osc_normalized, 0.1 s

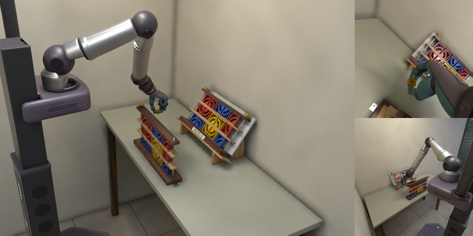R 543 65 170, 0 0 -100, 100 3 0, 21, tips 15 29 123, 24 65 125, 7 65 125, -10 43 56, -22 42 51. Base. Camera -317 -1326 960, 51 73 -45, 83 -56 4

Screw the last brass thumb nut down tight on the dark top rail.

[-0.031, -0.132, 0.057, -0.001, -0.001, 0.072, 0.87, 0.000, 0.000, 0.000, 0.000, 0.000, 0.000, 0.000, 0.000, 0.000, 0.000, 0.000, 0.000, 0.000, 0.000, 0.000, 0.000, 0.000, 0.000]
